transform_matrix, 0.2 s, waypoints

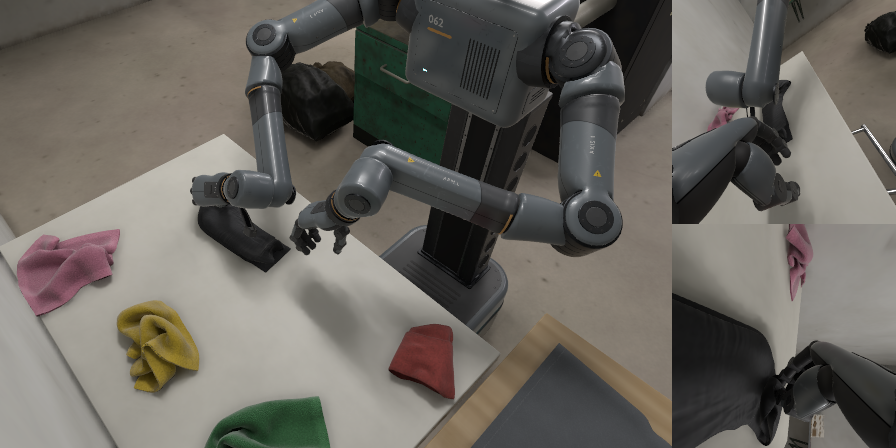R 562 -315 156, -50 -54 -68, 72 -70 2, 1, tips 18 42 122, 25 59 124, 6 60 125, -13 54 121. L 520 8 215, -2 9 -100, -27 96 10, 34, tips 17 -22 124, 26 -73 125, 6 -72 124, -15 -73 121. Base. Camera 941 459 953, -47 -47 -74, -71 71 0
right matrix: 0.485 0.716 -0.502 0.562 0.475 -0.697 -0.537 -0.315 -0.735 0.022 -0.678 0.156; gripper: 0.001; thumb: 0.018 0.042 0.122; index: 0.025 0.059 0.124; middle: 0.006 0.060 0.125; ring: -0.013 0.054 0.121
left matrix: -0.962 -0.271 -0.025 0.520 -0.272 0.958 0.092 0.008 -0.001 0.095 -0.995 0.215; gripper: 0.034; thumb: 0.017 -0.022 0.124; index: 0.026 -0.073 0.125; middle: 0.006 -0.072 0.124; ring: -0.015 -0.073 0.121
base: 0.000 0.000 0.000

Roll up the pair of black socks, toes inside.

right matrix: 0.484 0.717 -0.501 0.566 0.475 -0.697 -0.537 -0.312 -0.734 0.022 -0.678 0.155; gripper: 0.000; thumb: 0.019 0.057 0.115; index: 0.024 0.047 0.120; middle: 0.006 0.053 0.122
left ring: -0.015 -0.074 0.121
